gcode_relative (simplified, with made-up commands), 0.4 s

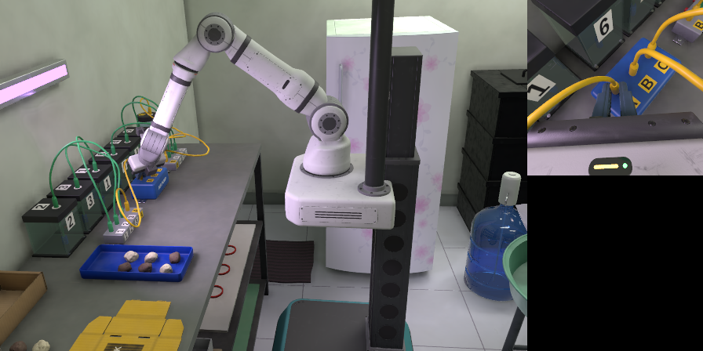R 681 -15 885, 51 -48 -71, -68 -73 1, 11. Base. Camera 7 1367 1518, 17 -90 -41, -99 -16 -5

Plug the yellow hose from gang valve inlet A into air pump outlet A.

G91 G1 X0.9 Y-0.1 Z-9.3 A0.3 B0.3 C-0.1 S0.4
